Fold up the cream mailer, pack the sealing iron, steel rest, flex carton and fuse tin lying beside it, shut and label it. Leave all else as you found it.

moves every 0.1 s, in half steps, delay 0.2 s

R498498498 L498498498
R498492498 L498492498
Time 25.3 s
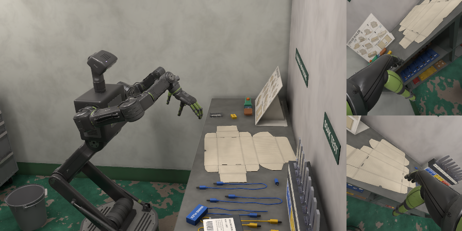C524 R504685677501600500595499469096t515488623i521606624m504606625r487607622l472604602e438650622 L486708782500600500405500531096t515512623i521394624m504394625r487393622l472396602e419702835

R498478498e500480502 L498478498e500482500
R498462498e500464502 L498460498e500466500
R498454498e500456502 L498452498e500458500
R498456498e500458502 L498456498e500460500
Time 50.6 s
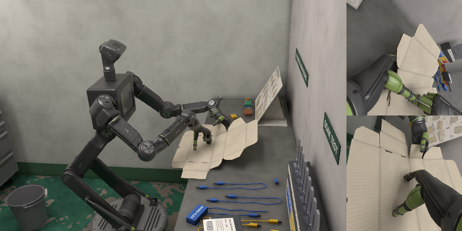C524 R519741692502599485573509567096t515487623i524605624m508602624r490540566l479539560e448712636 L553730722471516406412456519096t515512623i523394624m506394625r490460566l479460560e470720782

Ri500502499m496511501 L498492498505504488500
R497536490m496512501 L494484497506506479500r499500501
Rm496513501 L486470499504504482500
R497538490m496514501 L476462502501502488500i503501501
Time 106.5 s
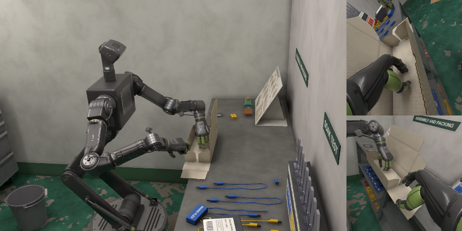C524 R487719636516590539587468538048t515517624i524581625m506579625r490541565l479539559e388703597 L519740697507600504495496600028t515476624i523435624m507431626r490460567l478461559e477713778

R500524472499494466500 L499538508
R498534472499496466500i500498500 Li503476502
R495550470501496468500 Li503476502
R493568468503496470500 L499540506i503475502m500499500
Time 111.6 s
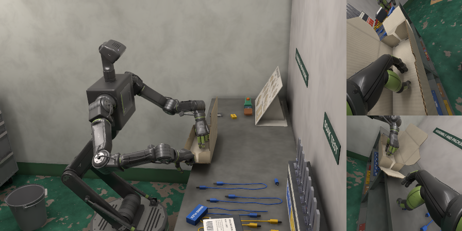C524 R493722607517596520564474572043t515518624i524576625m506577625r490541566l479539560e404701596 L519740697507600503496497600029t515476624i523433624m507430625r490460567l478461559e477713778

R504534502
R504534502
R504526500
hold
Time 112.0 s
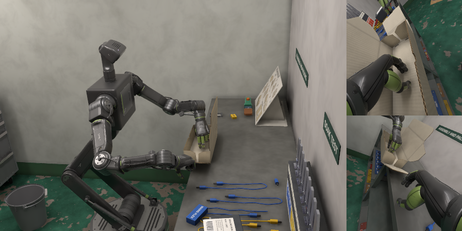C524 R493730607517597520563474573043t515518624i524576625m506577625r490541566l479539560e404703598 L519740697507600503496497600029t515476624i523433624m507430625r490460567l478461559e477713778

hold
hold
hold
hold
R504500500
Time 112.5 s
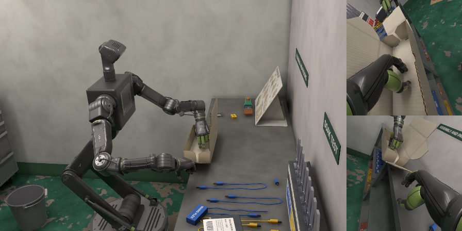C524 R493733607517597519563474573043t515518624i524576625m506577625r490541566l479539560e403704598 L519740697507600503496497600029t515476624i523433624m507430625r490460567l478461559e477713778

hold
R504500500
Li504472502
hold
R505498508
R509490529500498500500 Li503472502
R514480545500496500500
R516466547500492500500
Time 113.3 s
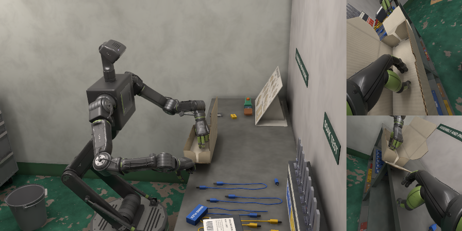C524 R493732607517597519563474573043t515518624i524576625m506577625r490541566l479539560e403704598 L519740697507600503496497600029t515476624i524433624m507430625r490460567l478461559e477713778

R518456543500486500500
R520456542500480500500
R520458544500476500500
R520464548500474500500
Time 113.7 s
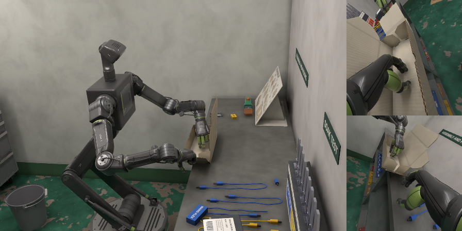C524 R495725617516597520558474577043t515518624i524576625m506577625r490541566l479539560e407704599 L519740697507600504496497600029t515476624i524433624m507430625r490460567l478461559e477713778

R523470552500474500500
R523476554502476502500m501500500
R523480556500476502500 Li502471502
R523486558500474500500
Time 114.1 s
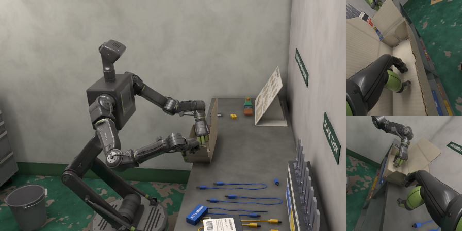C524 R499717628512597523543474587043t515518624i524576625m506576625r490541566l479539560e419702601 L519740697507600504496497600029t515476624i524433624m507430625r490460567l478461559e477713778

R523496556504478498500
R520510544514486497500
R513520531522490494500
R511524529520494494500
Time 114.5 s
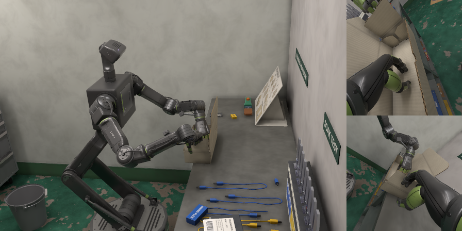C524 R504714641508596526527473593043t515518624i524576625m507576625r490541566l479539560e430702607 L519740697507600503496497600029t515476624i523433624m507430625r490460567l478461559e477713778

R513522531514498497500
R513522531t500499501
R511526531m499501501e503510510
R509532529e501510510
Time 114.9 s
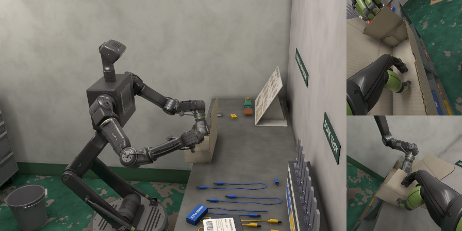C524 R506718648509592539521460589043t515518624i524576625m507576625r490541566l479539560e431707612 L519740697507600503496497600029t515476624i523433624m507430625r490460567l478461559e477713778

R508536521i500502501e501512510 Li503471501
R507538511494500503500
R504534506486500505500m500503501
R504526506476500506500 L498540504
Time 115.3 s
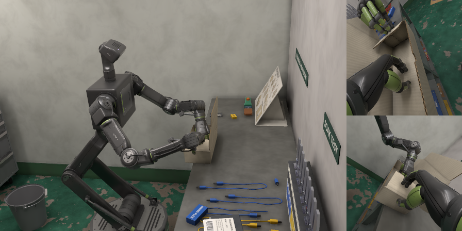C524 R507724654510591539520459589043t515517625i524576625m506574625r490541566l479539560e431709614 L519740697507600503496497600029t515476624i523433624m507430625r490460567l478461559e477713778

R505522508468500507500 Lm499500500
R505520510465500509500
R505518510465498509500i500499500 Li503472502m499501500
R505518508464500507500m500499500
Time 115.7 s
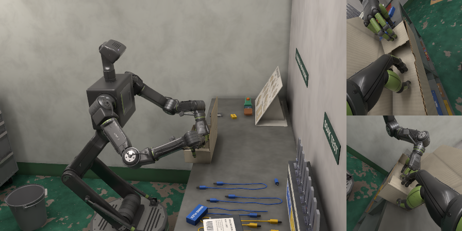C524 R507730656506597524522475594045t515517625i524577626m506578626r490541566l479539560e433708614 L519740697507600503496497600029t515476624i523432624m507430625r490460567l478461559e477713778

R504516506468500507500 Li503473502
R504510502482500506500i500500499
Rm501499499 Lm501500500
R502502498500500500500 Li503474502
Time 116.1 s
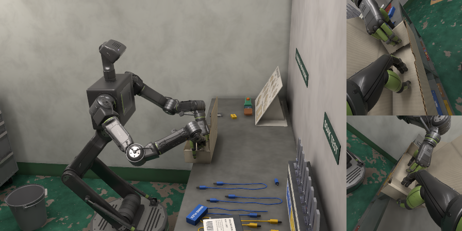C524 R508733657500600499522501597045t515517625i524576626m506577626r490541566l479539560e438705616 L519740697507600503496497600029t515476624i524432624m506431625r490460567l478461559e477713778

hold
Rm500499500
Rt500506500i500501501m499500500
R504504498 Li503475502
